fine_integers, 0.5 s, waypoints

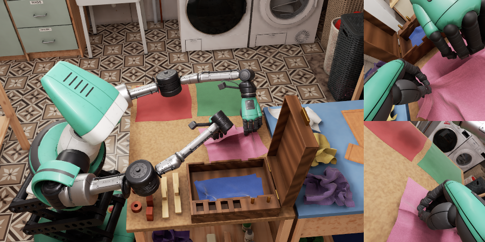R 607 160 52, 1 4 -100, -22 97 3, 0, tips 15 46 122, 22 56 126, 4 48 125, -13 51 122, -28 53 109. L 730 218 52, 6 -3 -100, -22 98 -4, 0, tips 19 -50 124, 21 -64 124, 5 -47 126, -13 -50 122, -28 -52 110. Base. Camera 710 -892 1171, -15 70 -70, 98 18 -4
60727,16015,5242,-3459,31034,555,0,1546,4569,12249,2200,5590,12610,371,4828,12477,-1278,5085,12202,-2800,5274,10945,72997,21772,5208,-3379,30680,-556,0,1931,-5020,12361,2119,-6366,12438,499,-4714,12570,-1265,-5022,12189,-2797,-5193,10958,0,0,0

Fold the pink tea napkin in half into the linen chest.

60757,16027,5283,-3460,31033,554,2994,1429,2107,12474,2236,7253,12662,170,7307,12698,-1277,6928,12198,-2798,7218,11043,72916,21676,5688,-3368,30598,-571,58,1902,-7846,10828,2003,-5084,12049,497,-3750,12039,-1265,-5065,12194,-2796,-5188,10959,12,-1,-4
